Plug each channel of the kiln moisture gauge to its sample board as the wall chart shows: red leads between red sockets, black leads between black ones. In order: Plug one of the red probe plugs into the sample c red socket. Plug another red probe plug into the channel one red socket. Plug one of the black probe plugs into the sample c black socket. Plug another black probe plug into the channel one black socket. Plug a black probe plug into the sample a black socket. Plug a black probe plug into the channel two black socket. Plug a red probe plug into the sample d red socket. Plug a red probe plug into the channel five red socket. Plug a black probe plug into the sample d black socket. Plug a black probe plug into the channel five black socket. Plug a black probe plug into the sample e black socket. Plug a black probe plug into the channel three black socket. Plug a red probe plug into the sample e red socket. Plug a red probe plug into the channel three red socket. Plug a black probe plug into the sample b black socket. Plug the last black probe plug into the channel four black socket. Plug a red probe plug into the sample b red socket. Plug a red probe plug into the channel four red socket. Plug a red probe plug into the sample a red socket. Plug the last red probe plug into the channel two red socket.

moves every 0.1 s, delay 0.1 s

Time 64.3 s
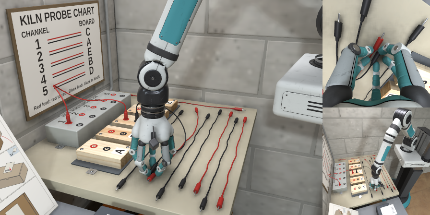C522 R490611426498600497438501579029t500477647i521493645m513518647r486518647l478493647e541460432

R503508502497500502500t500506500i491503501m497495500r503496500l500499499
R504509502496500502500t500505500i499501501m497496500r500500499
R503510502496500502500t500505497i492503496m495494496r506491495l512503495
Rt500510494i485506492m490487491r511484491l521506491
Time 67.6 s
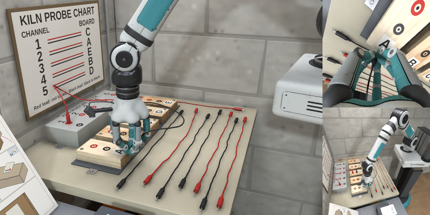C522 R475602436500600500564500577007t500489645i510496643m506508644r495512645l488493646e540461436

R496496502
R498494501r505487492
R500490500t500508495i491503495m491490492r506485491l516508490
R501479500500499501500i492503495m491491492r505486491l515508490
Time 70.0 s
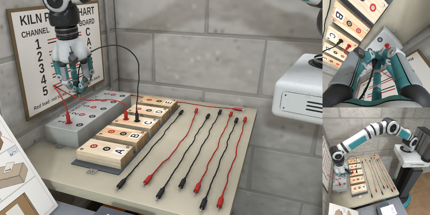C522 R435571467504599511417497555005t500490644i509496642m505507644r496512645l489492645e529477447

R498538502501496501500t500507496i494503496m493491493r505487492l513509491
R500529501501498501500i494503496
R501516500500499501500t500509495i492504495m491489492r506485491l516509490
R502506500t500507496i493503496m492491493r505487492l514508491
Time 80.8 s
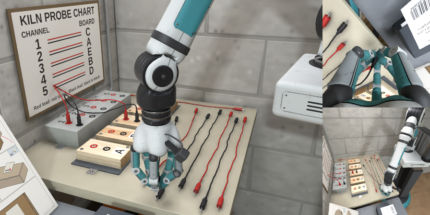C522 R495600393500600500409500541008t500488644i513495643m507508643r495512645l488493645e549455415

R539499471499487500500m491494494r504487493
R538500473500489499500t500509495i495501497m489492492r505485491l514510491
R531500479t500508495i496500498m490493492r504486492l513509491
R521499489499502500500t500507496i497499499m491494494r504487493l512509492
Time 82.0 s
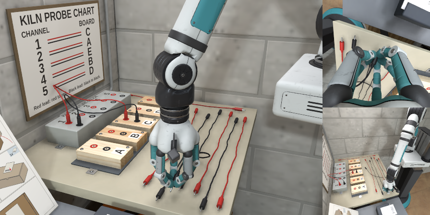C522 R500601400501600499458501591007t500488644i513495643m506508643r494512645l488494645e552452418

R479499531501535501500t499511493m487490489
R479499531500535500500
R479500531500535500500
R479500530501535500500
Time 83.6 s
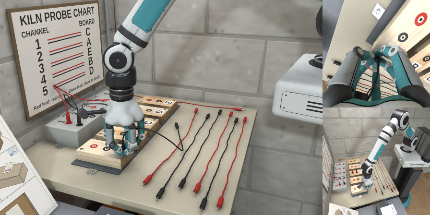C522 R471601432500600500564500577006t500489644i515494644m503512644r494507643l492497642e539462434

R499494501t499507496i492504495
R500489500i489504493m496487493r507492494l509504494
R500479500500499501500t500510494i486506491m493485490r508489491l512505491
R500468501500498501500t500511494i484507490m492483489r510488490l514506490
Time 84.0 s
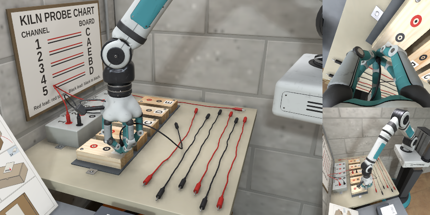C522 R471598432500600500564500577006t500488644i514493644m505512644r494507643l492497643e540461434

R501456502500497500500t500506497i491505495m495489494r506493495l508503495
R499448503500496499500
R497448504500493498500t500507496i490506494m494487492r507491494l509504494
R495455505500489498500t500509495i487506492m493485491r508489492l512505493
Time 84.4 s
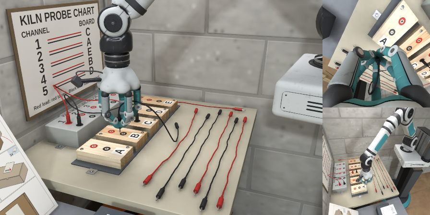C522 R469576433500600500558500582006t500488644i514493644m505512645r494507643l492497643e550451435

R490471509499481497500t500511494i485507491m492483489r509488490l514505491
R486486513499474495500t500510494i487506492m493485490r508489491l512505492
R483495515500470495500t500511493i485507490m491483488r509488489l514505490
R483499515501468495500t500512493i484508490r510487489l515506490
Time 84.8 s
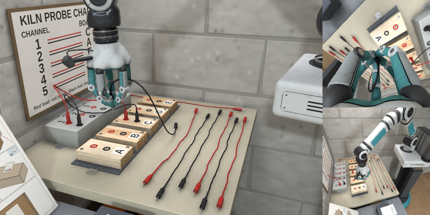C522 R463568438506600500525498597006t500489644i513493644m505511645r495507643l492497643e547453437

R486506513501471496500
R489515511501476497500
R493528508501485498500i484507489l515506489
R497540504501492499500t500509494i487507491m493485490r508489491l512505491
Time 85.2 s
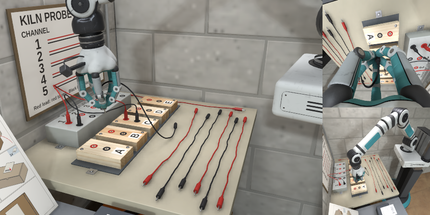C522 R458573443511599504491497600006t500489645i513493644m505511645r495507643l492497643e541459438

R500544502t500507496i490506494m495488493r506492494l509504494
R501540501500498500500t500509495i488506492m493486491r508490492l511504493
R501528501t500511494i486507491m492484489r509488491l513505491
R501516500t500509495i488506492m493486491r508490492l511504493
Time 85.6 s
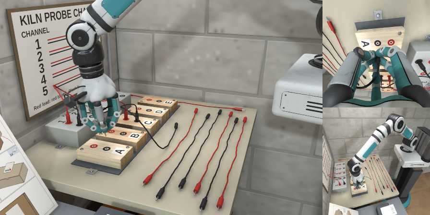C522 R457591444512599505485496599006t500489645i513493644m505512645r494507644l492497643e534469438

R502506500500500501500t500507495i490506493m494487492r507491493l509504494
R502501500t500508495l510504494
hold
hold
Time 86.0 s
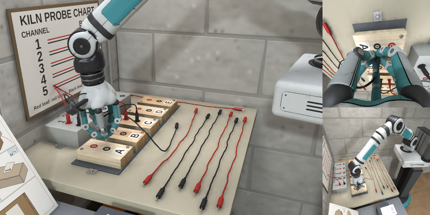C522 R457594443511599505485496599006t500489645i513493644m505512645r494507644l492497644e532471438

hold
hold
R502499500500500501500t500513492i483508488m490481486r511485488l517506488
R502501500499500503500t500517489i478509484m487477482r514482483l521508484
R503503500499500504500r514481483
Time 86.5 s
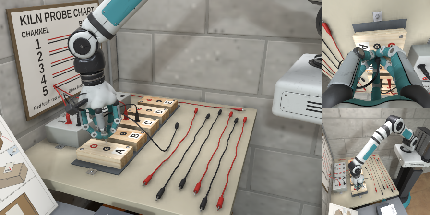C522 R457594443511599505485496599006t500489645i513493644m505511645r494507644l492497643e532470438

R504504500499500505500l521508484
R504504500498500506500i479510484
R504504500498500506500
R503504500499500505500
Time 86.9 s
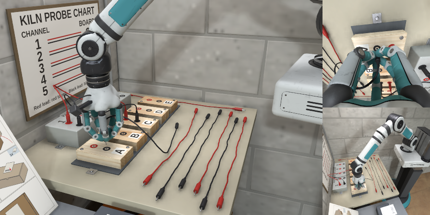C522 R458596443504600503485497599005t500489645i513493644m504511645r495507644l493497643e534468439

R502504500499500503500
R501504500
R502505500
R502505500
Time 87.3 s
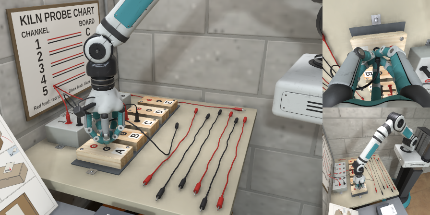C522 R458599443499600502486498599005t500489645i513493644m504511645r495507644l493497643e534468439

R502504500
R501505500t500519487i476511481m485475478r516479480l524509480
R501506500t500521484i473512477m483472474r517477476l527510476
R502507500t500524482i470513474m482470470r519474472l529510473
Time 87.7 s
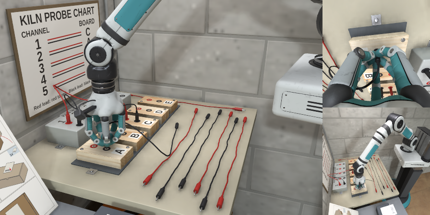C522 R458601443499600502486498599005t500490644i512493644m504511645r495507643l493497643e534469439

R502507500
R502508500
R502510500t500523483m482470471
R502511500500500500500
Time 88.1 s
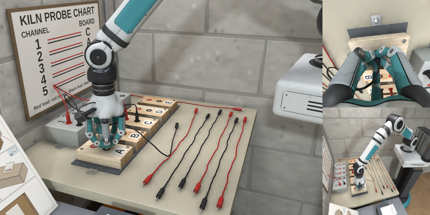C522 R458602443499600502486498599004t500490644i512493643m504511644r495507643l493497643e533469439

R501509500
R502510500
hold
hold
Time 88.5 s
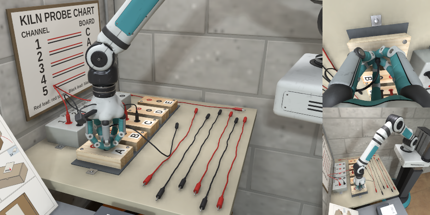C522 R458603443498600502486498599004t500490644i512493643m504511644r495507643l493497643e533470439

R501508500t500520485i474511478m484473475r517477476l526509477
R501505500t500507494i488507491m494486489r508490490l511504491
R502503500t500491501i505501501m506503500r496507501l491498501
R502502500t500485502i512499503m511509502r491513503l484495503
R502500500t500487503i514499504m511509503l485496504
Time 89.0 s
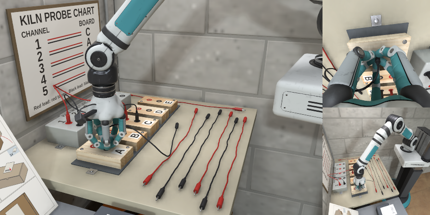C522 R458603443498600502486498599012t500485644i514494643m506513644r493510643l489496643e533470439

Ri510498503m508508502
R502495501t500494502m503503501
R502489501i501499501
R501475500t500499500i499500500m499499500
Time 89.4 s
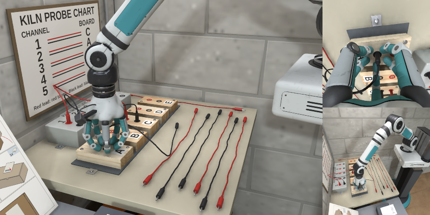C522 R458602443499600502486498599035t500474647i525492647m516521646r485520646l477492646e534469439

R501461500t500501500
R501447500499500499500
R501437501
R501433501
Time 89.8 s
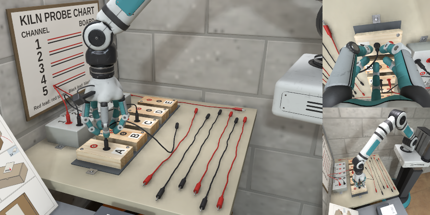C522 R458584443499600501486499599034t500474647i524492647m515520646r485520646l476492646e542458439

R503435502499498499500
R508447507499493499500
R514462515499487499500
R523481525499478499500
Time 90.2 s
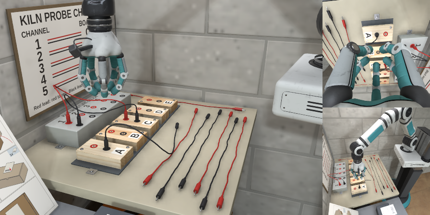C522 R460560444499600500481500598034t500475647i524492647m515520646r485520646l476492646e551450439

R531495533500470500500
R535502537500465500500
R536504538500464500500
R536509538500464499500
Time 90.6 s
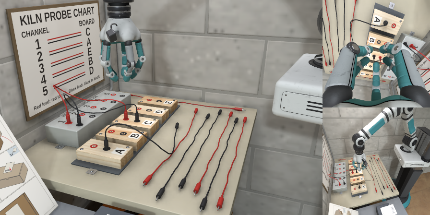C522 R472556457500600499442500582034t500475647i524492647m515520646r485520646l476492646e560444444

R536513538501464499500
R535519538501464500500
R536524538500464500500
R535529536500465500500
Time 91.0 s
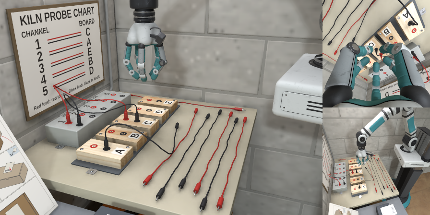C522 R487562474500600500408500540034t500475647i524492647m515520646r485520646l476492646e567441449

R532535533501468500500
R527544528501473500500
R523551524500477500500
R518551519500482500500
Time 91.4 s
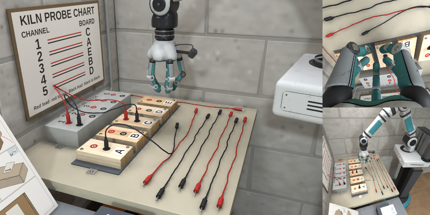C522 R501581490500600499401500489034t500475647i524492647m515520646r485520646l476492646e563446460

R514546513501487500500
R509533507501492500500
R505519503
R502507502
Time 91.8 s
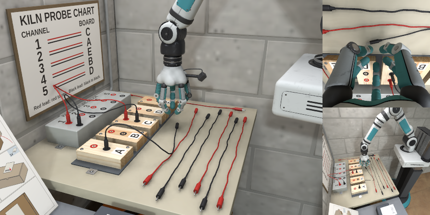C522 R506598495501600499404500472034t500475647i524492647m515520646r485520646l476492646e557452465

hold
R501499500
hold
R501499500500499500500
hold
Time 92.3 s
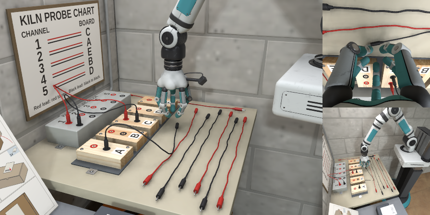C522 R506600495501600500404500472034t500475647i524492647m515520646r485520646l476492646e555453466

R503502500
R505507499
R507511498
R509514498
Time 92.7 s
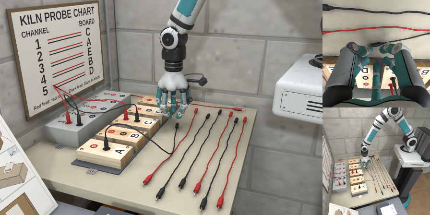C522 R507603495501600500404501471034t500475647i524492647m515520646r485520646l476492646e554455467

R509515498500499501500
R507514498
R505512498
R503510499
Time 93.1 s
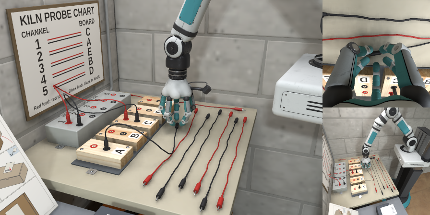C522 R510609494500600500405500470034t500475647i524492647m515520646r485520646l476492646e552457469

R502507500
R501505500
R501506499
Rl498500502
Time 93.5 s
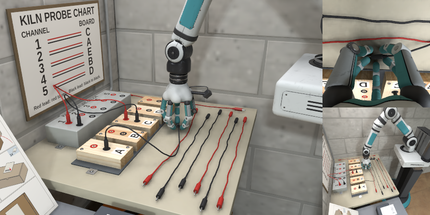C522 R510611494500600500405500470034t500475647i524492647m515520646r485520646l478492645e551459469

R502505498501500499500t500504500i496501500m498498500r502498500l499501502
R503505498503500499500t500507500i493502500m496495500r504495500l502502502
R503505498503500500500t500510500i490503500m494492500r506492500l505503502
R502506498504500500500t500505500i495502500m496494500r504494500l507503502
